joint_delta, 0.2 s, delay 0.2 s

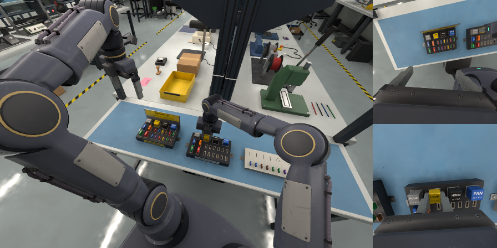R joints -30 67 27 64 -41 73 49, 457 174 54, 1 0 -100, 27 -96 0, 27. L joints 9 -6 -14 77 -20 100 -28, 298 456 338, 0 0 -100, 0 -100 0, 110. Torso joints 481. Base. Camera 37 42 651, 56 34 -76, 52 -85 0

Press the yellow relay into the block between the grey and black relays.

R498497498502503501500515 L500500500497500503500500 T499 B500500500
